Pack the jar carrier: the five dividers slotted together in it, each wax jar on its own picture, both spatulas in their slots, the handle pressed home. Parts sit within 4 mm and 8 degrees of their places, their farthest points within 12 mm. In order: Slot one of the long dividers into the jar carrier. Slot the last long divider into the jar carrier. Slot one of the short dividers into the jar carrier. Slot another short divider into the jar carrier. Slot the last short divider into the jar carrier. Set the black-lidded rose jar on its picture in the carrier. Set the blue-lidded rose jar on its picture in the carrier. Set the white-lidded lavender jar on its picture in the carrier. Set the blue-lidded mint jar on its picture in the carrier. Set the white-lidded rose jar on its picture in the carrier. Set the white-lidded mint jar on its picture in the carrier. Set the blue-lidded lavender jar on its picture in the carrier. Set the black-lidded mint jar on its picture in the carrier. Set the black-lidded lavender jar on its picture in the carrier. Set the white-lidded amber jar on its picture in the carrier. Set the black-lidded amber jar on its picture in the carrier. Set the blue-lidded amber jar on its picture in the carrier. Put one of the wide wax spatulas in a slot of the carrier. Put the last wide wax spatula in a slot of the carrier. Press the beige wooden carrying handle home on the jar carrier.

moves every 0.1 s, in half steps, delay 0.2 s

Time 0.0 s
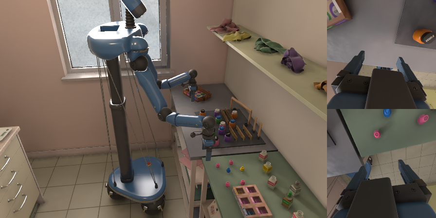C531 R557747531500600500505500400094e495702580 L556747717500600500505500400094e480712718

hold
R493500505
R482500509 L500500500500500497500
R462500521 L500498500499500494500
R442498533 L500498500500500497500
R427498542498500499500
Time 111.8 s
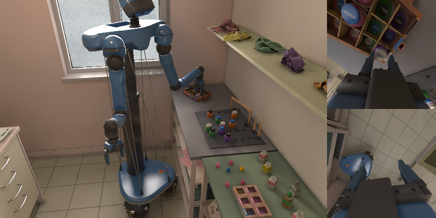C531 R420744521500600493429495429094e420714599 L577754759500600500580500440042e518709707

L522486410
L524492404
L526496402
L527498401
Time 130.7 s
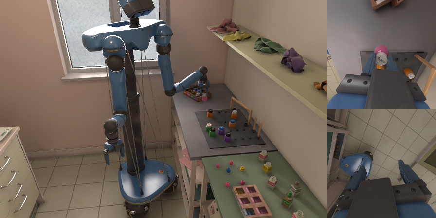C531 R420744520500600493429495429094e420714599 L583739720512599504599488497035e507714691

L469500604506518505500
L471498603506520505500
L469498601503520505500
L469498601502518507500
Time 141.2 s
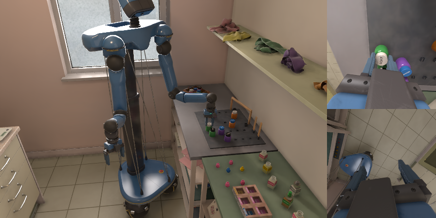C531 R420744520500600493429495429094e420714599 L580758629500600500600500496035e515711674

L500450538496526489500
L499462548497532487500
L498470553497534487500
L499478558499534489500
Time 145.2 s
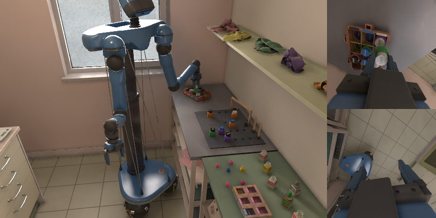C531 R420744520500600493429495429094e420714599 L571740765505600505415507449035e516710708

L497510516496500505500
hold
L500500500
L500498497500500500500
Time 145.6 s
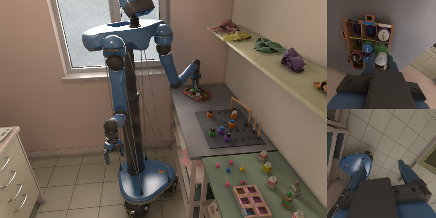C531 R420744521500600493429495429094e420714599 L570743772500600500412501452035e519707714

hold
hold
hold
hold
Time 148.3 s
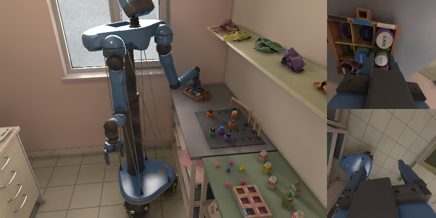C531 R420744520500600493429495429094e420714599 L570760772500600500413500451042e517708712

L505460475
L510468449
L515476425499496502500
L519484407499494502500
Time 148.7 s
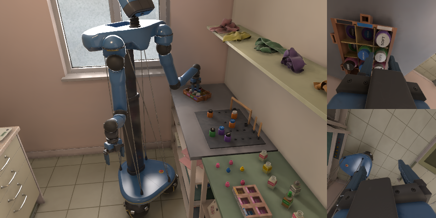C531 R420744521500600493429495429094e420714599 L570753769500600500413500451052e518708711

L520492400500494500500
L522498397498492499500
L521500398498492499500
L521500398498492499500
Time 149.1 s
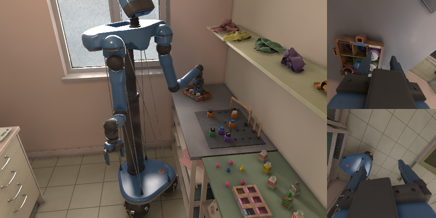C531 R420744520500600493429495429094e420714599 L574749750500600500415500448054e514711702

L522500397498492499500
L522500397498492499500
L522500397498494499500
L522500397498494499500
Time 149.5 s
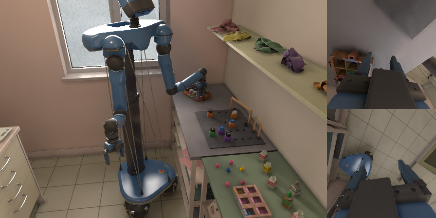C531 R420744520500600493429495429094e420714599 L579749728500600500418501443054e510713694

L522500397498492499500
L522500397498492499500
L524500398499492502500
L524500398499492502500
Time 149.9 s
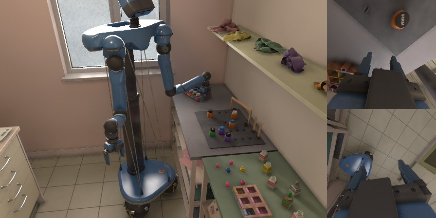C531 R420744520500600493429495429094e420714599 L584749705501600500421501438054e508714690

L523500395499492502500
L523500395497492500500
L524500398497494500500
L524500398498494499500
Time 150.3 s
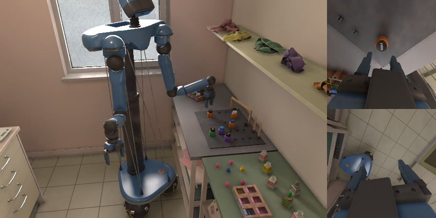C531 R420744520500600493429495429094e420714599 L588749682500600501425500434054e512713686

L523500395500492500500
L523500395500492500500
L524500398498492499500
L524500398497492500500
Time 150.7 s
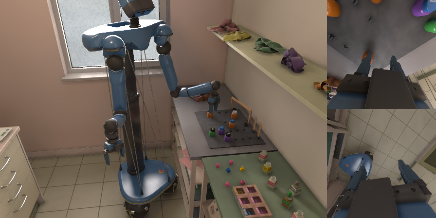C531 R420744520500600493429495429094e420714599 L593749659500600501429500430054e519711680

L522500400497494500500
L519500407498494499500
L517504419
L515506435500498500500
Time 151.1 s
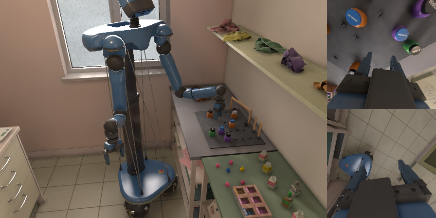C531 R420744520500600493429495429094e420714599 L598749637500600500433500426054e528707671

L512508450
L507512469
L503512484
L501506493
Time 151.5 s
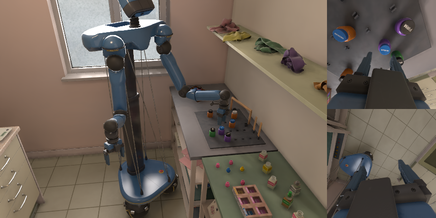C531 R420744520500600493429495429094e420714599 L601750622500600501435500424054e534702663

hold
hold
hold
hold
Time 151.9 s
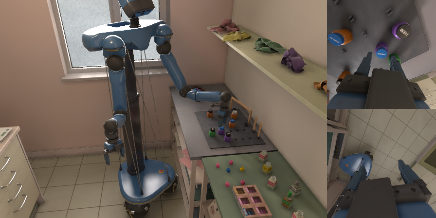C531 R420744520500600493429495429094e420714599 L602752619500600500435500424054e535702662

L502510501
L501522498
L501530498
L501532498498500499500
L500526500
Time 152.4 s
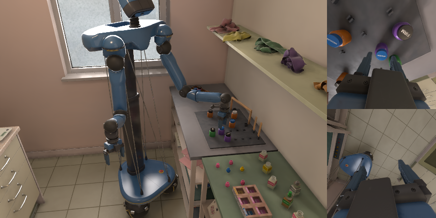C531 R420744520500600493429495429094e420714599 L602756619500600500435500424054e535702662

L499518502
hold
hold
L500500500500500500460
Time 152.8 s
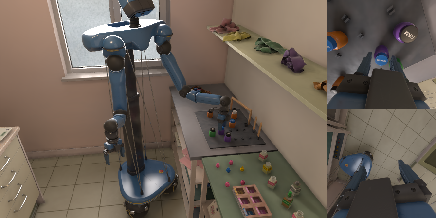C531 R420744520500600493429495429094e420714599 L602761619500600500435500424054e535702662

L500500500500500500460
L500498500500500500460
L500498500500500500460
L500500500500500500464
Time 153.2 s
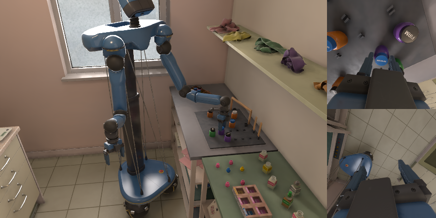C531 R420744520500600493429495429094e420714599 L602761619500600500435500424039e535702662

hold
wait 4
L500484500
L500466503500498500500
L499440514500496500500
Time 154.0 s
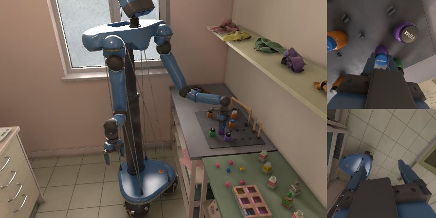C531 R420744520500600493429495429094e420714599 L602761619500600500435500424035e535702662

L496422530500492500500
L495424557500484500500
L491440583500476500500
L492462599497474495500
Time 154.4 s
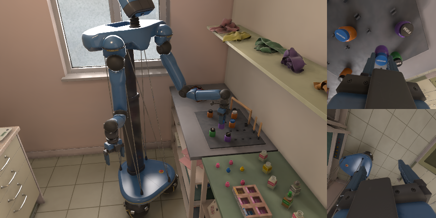C531 R420744520500600493429495429094e420714599 L602747623501600500438500421035e534703664

L492480605495474491500
L491490606498472490500
L491496609498472493500
L491500609499474494500
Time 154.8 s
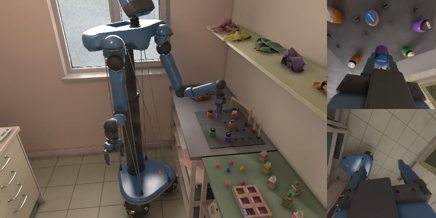C531 R420744520500600493429495429094e420714599 L600739645506600497455500411035e528707673

L493500607501474496500
L491500606501472496500
L490500608500472497500
L490500610501474498500
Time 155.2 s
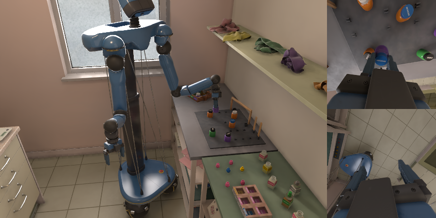C531 R420744520500600493429495429094e420714599 L598739669510599498475501403035e520711682

L491498609503474500500
L490500608503472500500
L490500608502472501500
L491500609502474501500
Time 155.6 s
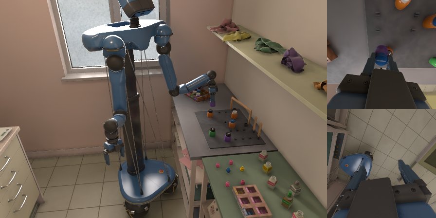C531 R420744520500600493429495429094e420714599 L596739693512599500495501400035e516712688

L490498610502474501500
L488498609500472503500
L490500608500472503500
L491500609500474503500
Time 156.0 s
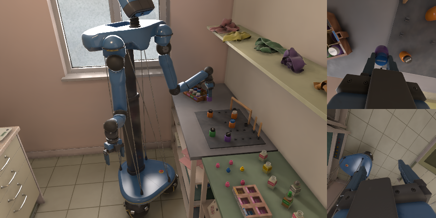C531 R420744520500600493429495429094e420714599 L593739717510599503516501401035e516712693

L490498608499474504500
L490498608498472506500
L488500606498474506500
L489502599496478507500
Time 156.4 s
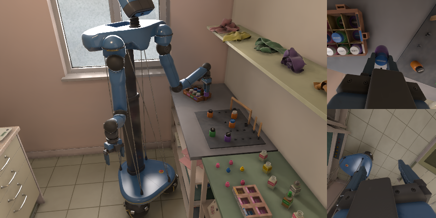C531 R420744520500600493429495429094e420714599 L591739741507600503536501407035e521710701

L490502585494482508500
L493504569496490505500
L494508552
L496510533502498501500
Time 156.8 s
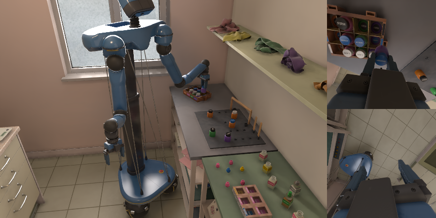C531 R420744521500600493429495429094e420714599 L589740761501600500550499413035e528705712

L498510519
L499506507
hold
hold
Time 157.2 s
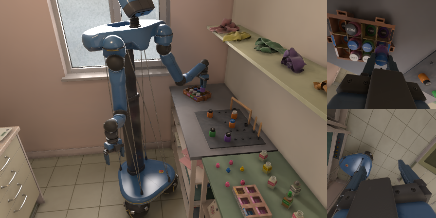C531 R420744520500600493429495429094e420714599 L588743768500600500551500414035e529703717

hold
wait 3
L498512499
L499526502
L499532502
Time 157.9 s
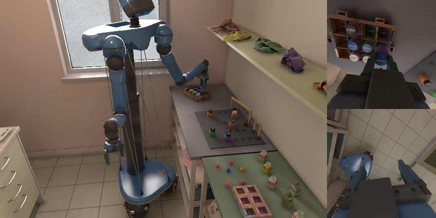C531 R420744520500600493429495429094e420714599 L588743768500600500551500414035e530703717

L500528500
L498526499
L500526500
L500530500
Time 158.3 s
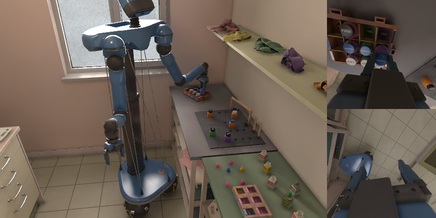C531 R420744521500600493429495429094e420714599 L588750768500600500551500414035e529703716

L500530500
L500528500
L500522500
L498514499
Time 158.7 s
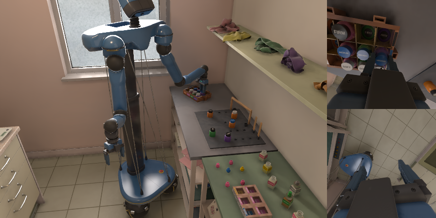C531 R420744520500600493429495429094e420714599 L588757768500600500551500414035e528704715

L498510499500502500510
L500504500500502500507
L500502500
hold
